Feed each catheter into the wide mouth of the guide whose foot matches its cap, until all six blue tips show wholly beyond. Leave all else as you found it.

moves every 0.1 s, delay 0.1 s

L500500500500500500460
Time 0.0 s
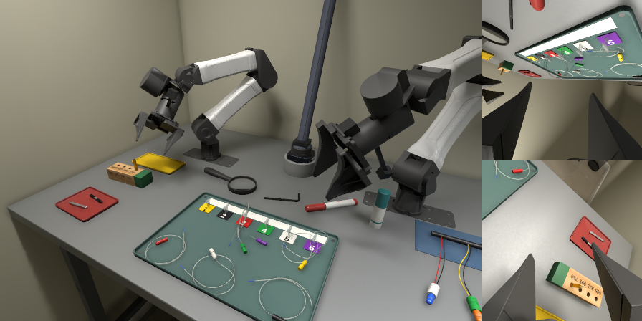C528 R440579409475568431418447478075 L540576371419559496516515403075

R497497498502497505500 L500492500501500500460
R491493495504491513500 L500480501502499500460
R487490492508484521500 L498471496507494498466
R484488489512477529500 L493463488516486496500
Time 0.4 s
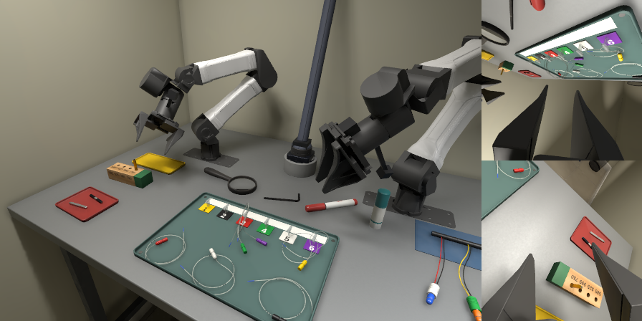C528 R441579409476569432419447475075 L540575371419559496517515403035

R480484486515470537500 L487468475526476493500
R479485484517464543500 L485482464536467489500
R481490486521459545500 L484496457543459487500
R484496489523456544500 L484503453546453486500
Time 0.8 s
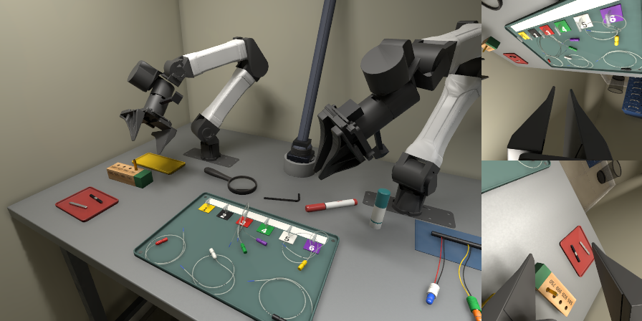C528 R439577405477572434444435449075 L535565362423563490536531412018

R486499490525455544500 L483504452546448486500
R485498491525454544500 L483502453545445487500
R485497491524454544500 L483501452544442487500
R484497491524453544500 L485502452543440487500
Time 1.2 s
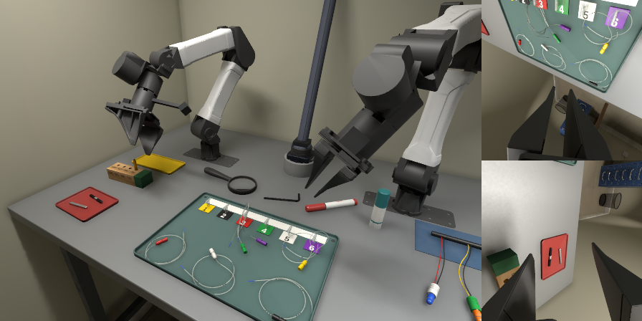C528 R437576401477576439496437423075 L528566346436576487571552453018

R484498492525453544500 L486504452542438487500
R485498493525453543500 L487506454541436487500
R485498494524456541500 L488507455539435486500
R485498496523460537500 L489507455538434486500
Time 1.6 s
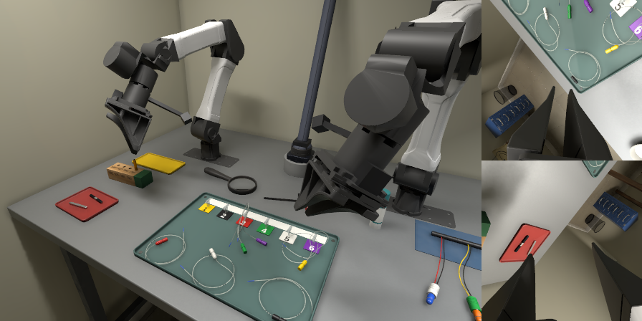C528 R435575396474578442550460424075 L521566332450585486584552513018

R486499498521465532500 L490508456535435485500
R487499499518471528500 L493511458533436485500
R489499501515478521500 L493523465528445485500
R491498502511485515500 L492540473523456485500
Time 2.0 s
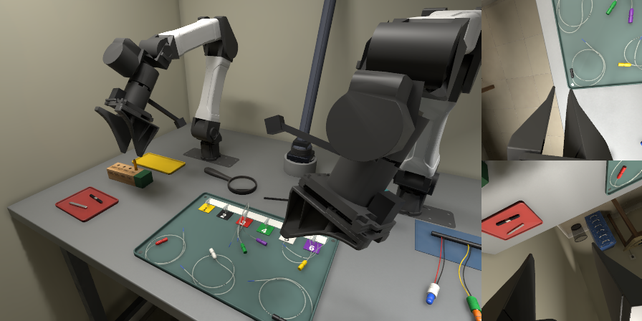C528 R433575394471579446580489441075 L514566318464592489565534568018

L495559484519469484500
L501575495517480482500
L505575501514488484500
L507564503511493486500
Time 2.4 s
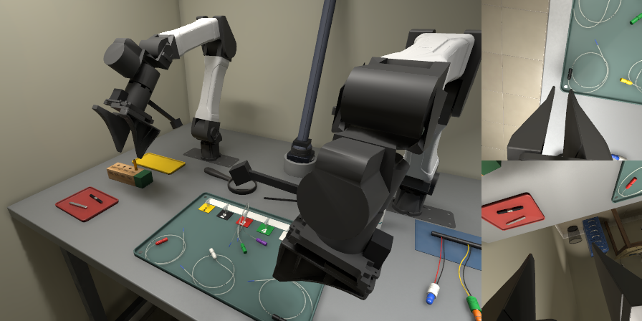C528 R432575394469579447585499448075 L512580313477597497546514588018

L506549505
L503533502
hold
L500516500501499497500
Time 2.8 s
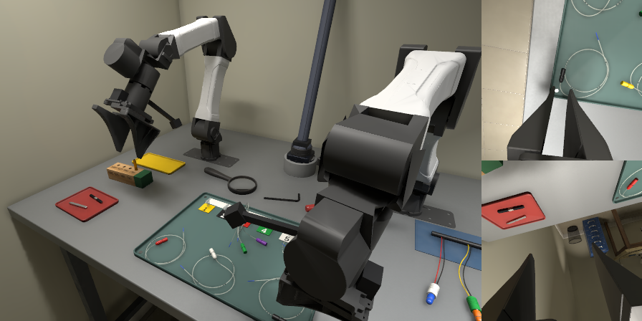C528 R431575394469579447586500449075 L514591314485599504543503590018

L499514500
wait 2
L499519500
L500527501
L500536501
L500543501500498498500
L498543499
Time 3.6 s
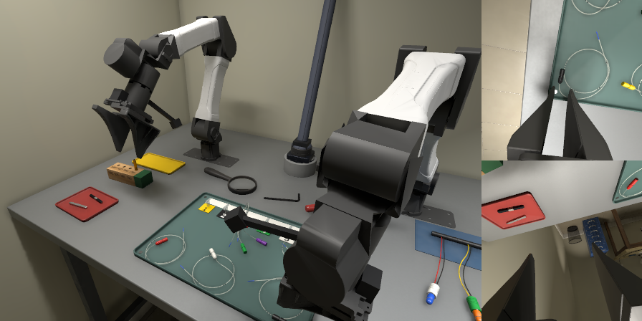C528 R431575394469579447586500449075 L514593314486599505543502590018

L496542497
L495537496497499500500
L495534495
L496529497
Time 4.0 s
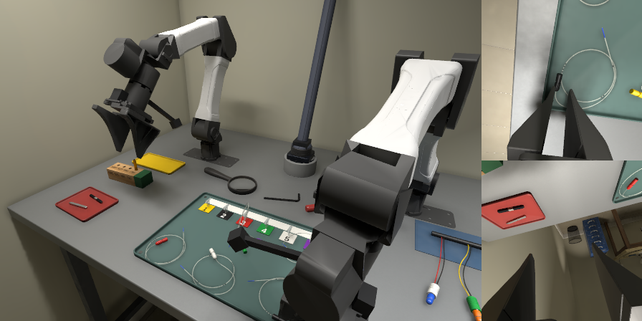C528 R431575394469579447586500449075 L515602315486599505542501591018

L497524498
hold
hold
L499516500500499498497
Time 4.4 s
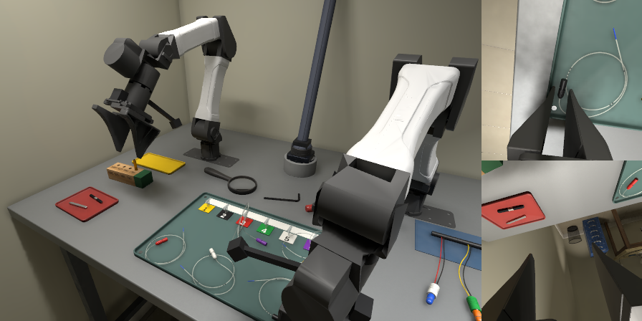C528 R431575394469579447586500449075 L514605314485599503542503591018

hold
L500516501500499497497
hold
L500516502501500497497
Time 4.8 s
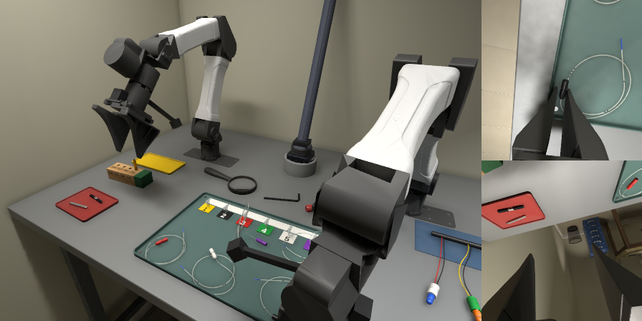C528 R431575394469579447586500449075 L514605314485599503542504591012

hold
L500515502501500498497
hold
hold
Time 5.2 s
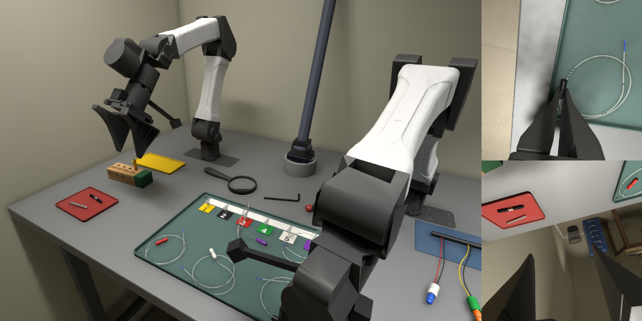C528 R431575394469579447586500449075 L514606314485599503542504591007

hold
L496488501499500502500
L493461501497500505500
L495439500495500508500
L498419498493501510500
L500401499491501512500
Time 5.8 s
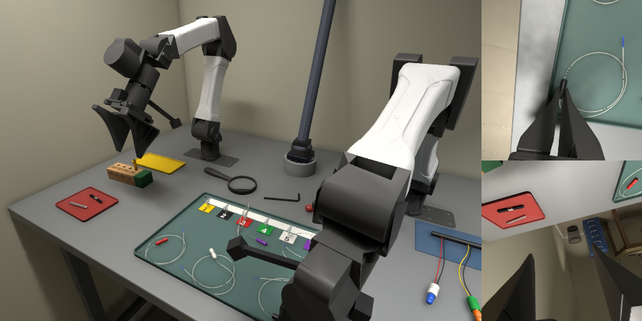C528 R431575394469579447586500449075 L514602314484599503542504591007

L501396501491503512500
L500416511492514506500
L500444520493526499500
L497469531492540494500
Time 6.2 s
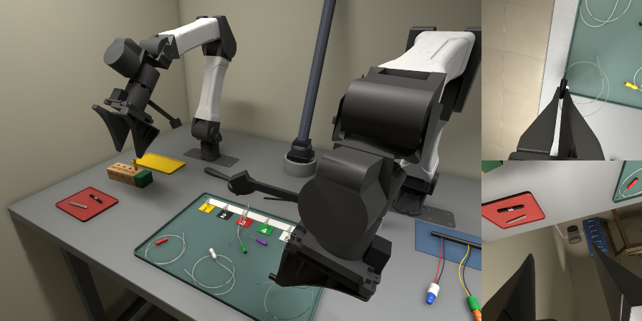C528 R431575394469579447586500449075 L512577312473596492544520588007

R498498501 L496488541491551490500
L491502547489559487500
L490512549488564486500
L491514547487567486500
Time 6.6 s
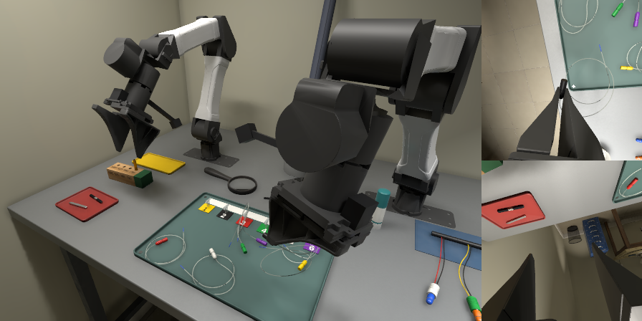C528 R431575394469579447586500449075 L508568321472596491575527560007

L492512545485568487500
L492509543484569488500
L492507543483569489500
L493507543482569489500
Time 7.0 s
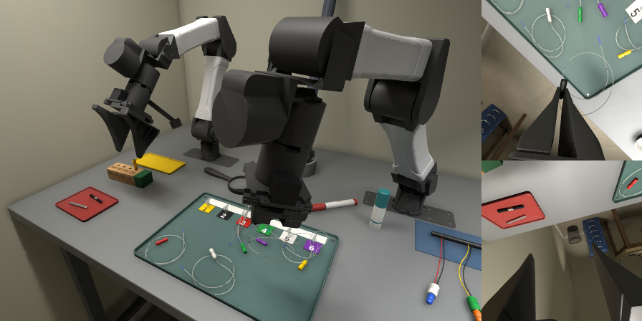C528 R431575394469579447586500449075 L502569334475596492597526503007

L494508542482569490500
L496508541481568490500
L495507539481568490500
L494506537480568490500
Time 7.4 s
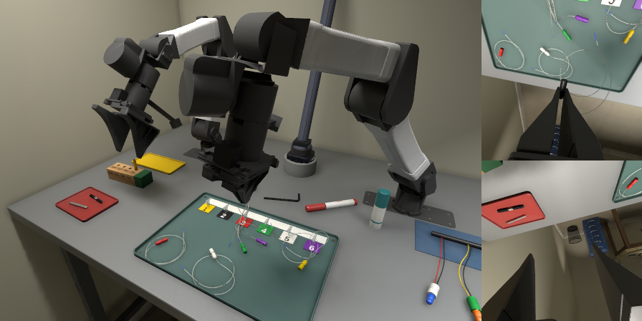C528 R431575394469579447586500449075 L498569348475596492581516443007

L492505536480568490500
L492505535479568490500
L493507534479568489500
L495510533480569487500
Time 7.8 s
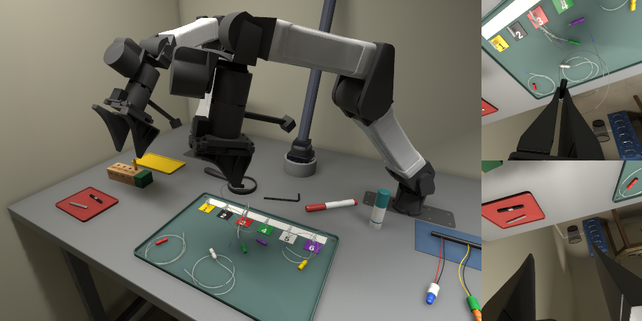C528 R431575394469579447586500449075 L495569361474596490534500406007

L497514532480569485500
L497514532480568484500
L495511532479568485500
L489495532478567492500
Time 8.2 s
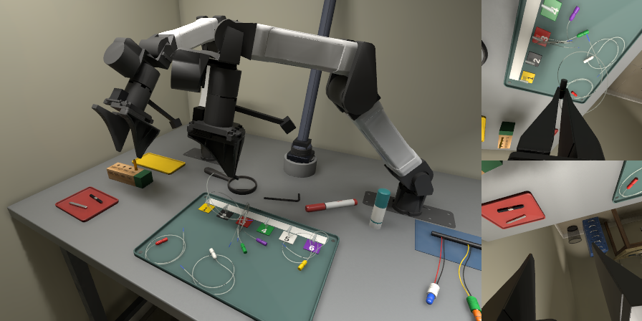C528 R431575394469579447586500449075 L493570373477597489473483405007

L485481533477567498500
L483478532478566501500
L483480530481565501500
L486503528486560494500
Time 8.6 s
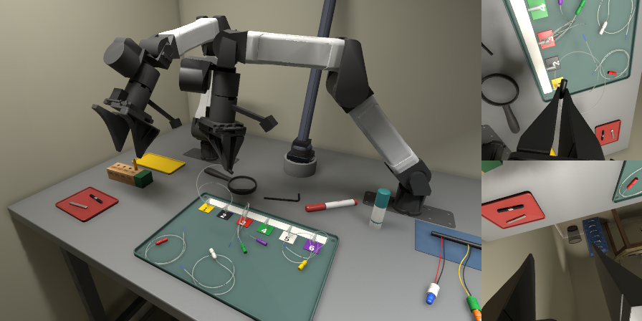C528 R431575394469579447586500449075 L491572385479597487423475441007

L490532524489552485500
L490544514492537483500
L489544506495524485500
L491537501497513488500
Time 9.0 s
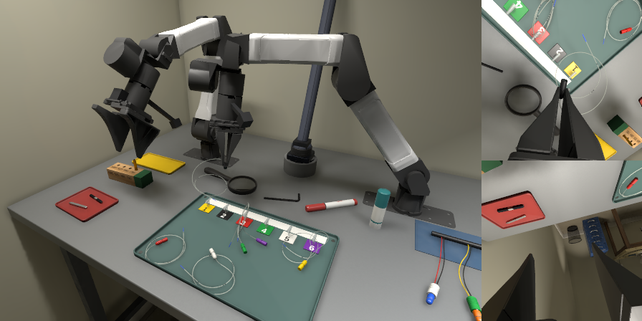C528 R431575394469579447586500449075 L489575392482597487404480483007

L493523500
hold
L497499501500503499500
hold
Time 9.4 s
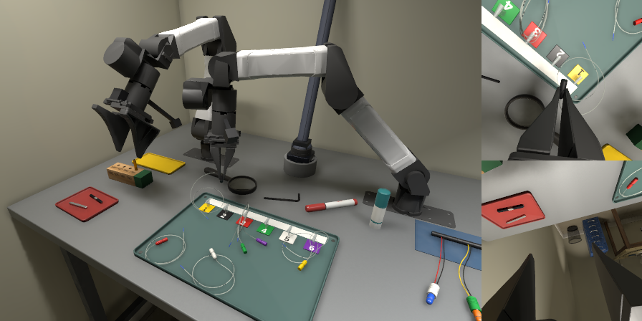C528 R431575394469579447586500449075 L487583391488598486401486490007

hold
hold
hold
hold
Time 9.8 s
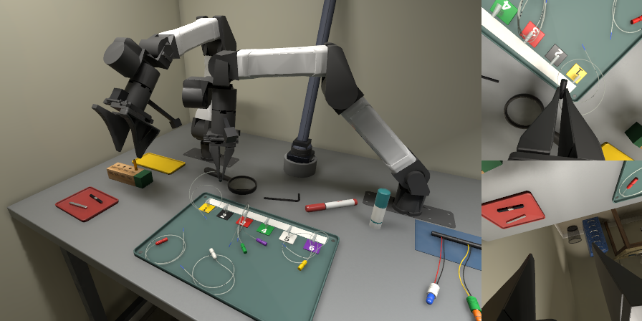C528 R431575394469579447586500449075 L487582392487598486401486491007

hold
hold
hold
hold
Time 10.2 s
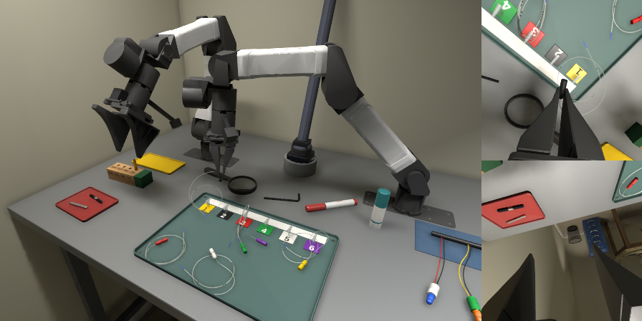C528 R431575394469579447586500449075 L487582392487598486401486491007

hold
hold
hold
hold
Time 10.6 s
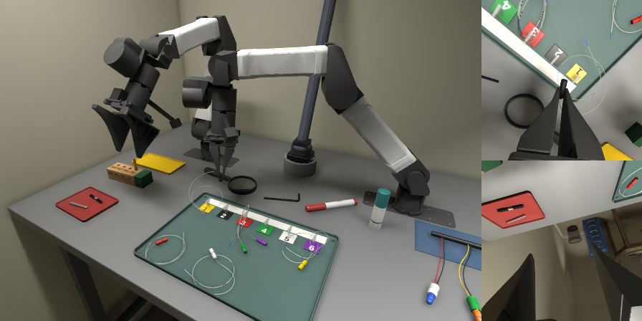C528 R431575394469579447586500449075 L487582392487598486401486491007

hold
hold
hold
hold
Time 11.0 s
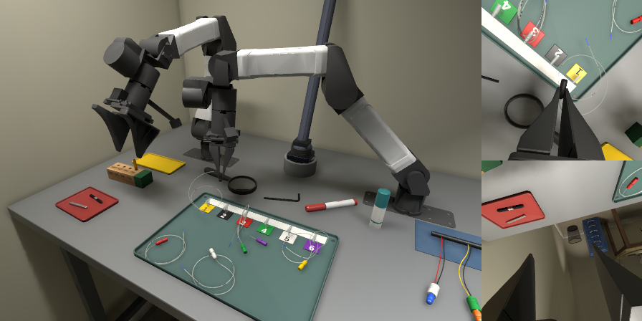C528 R431575394469579447586500449075 L487582392487598486401486491007

hold
hold
L495515501501502497500
L490530501502502496500
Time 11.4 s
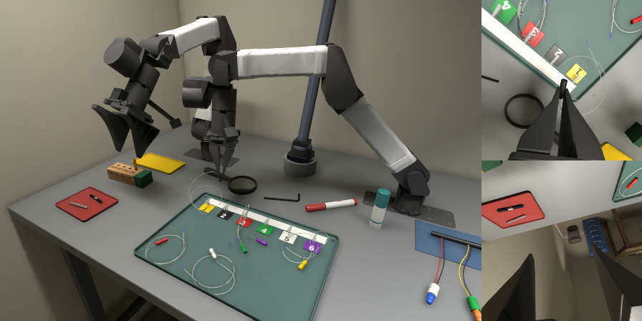C528 R431575394469579447586500449075 L487582391487598486401486491007

L492547502502503493500
L495562502502502490500
L497565501502502490500
L499563500501501491500
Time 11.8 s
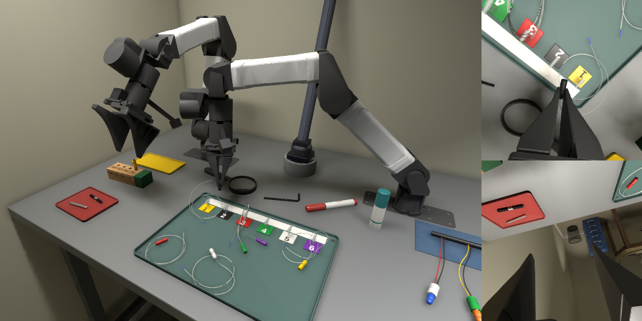C528 R431575394469579447586500449075 L486591392492599487401491492007

L499555499
L498544498
L497532498
L496523498502501499506
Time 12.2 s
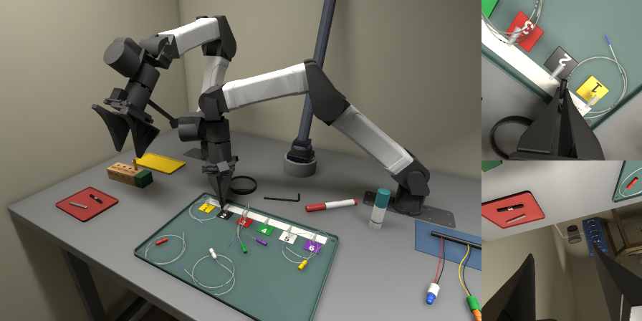C528 R431575394469579447586500449075 L487603392499599486400498492007

hold
hold
hold
hold
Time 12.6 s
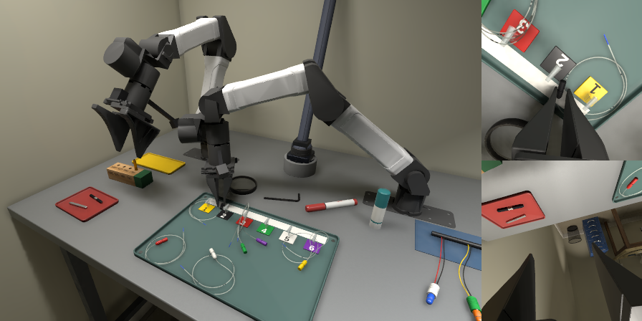C528 R431575394469579447586500449075 L486604392497599487400496493013

hold
hold
hold
hold
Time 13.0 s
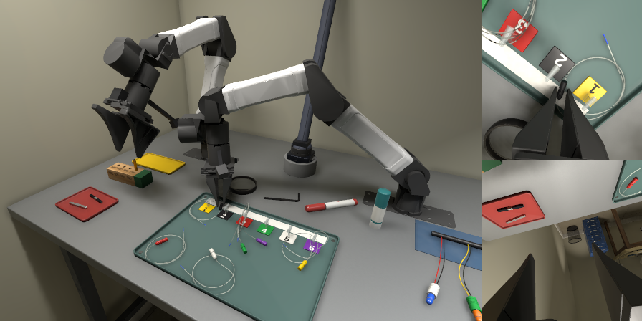C528 R431575394469579447586500449075 L486604392497599487400496493013

hold
hold
hold
hold
